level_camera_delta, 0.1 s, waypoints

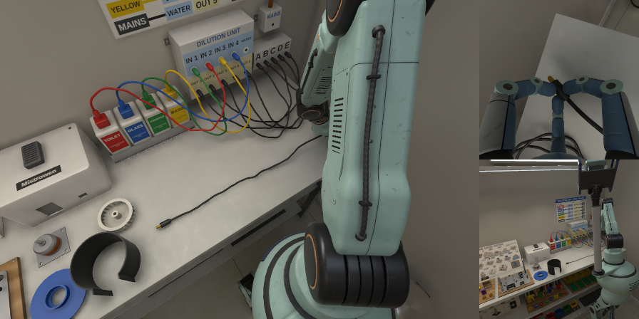R 331 645 522, 57 79 24, -73 61 -31, 13, tips 0 -14 131, 14 6 132, -14 6 132. Base. Head -32 58. Camera 695, 0 85 53, 100 0 0

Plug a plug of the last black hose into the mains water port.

R500500500500499499487t500500501i493498496m508499495 B500500500 E502497
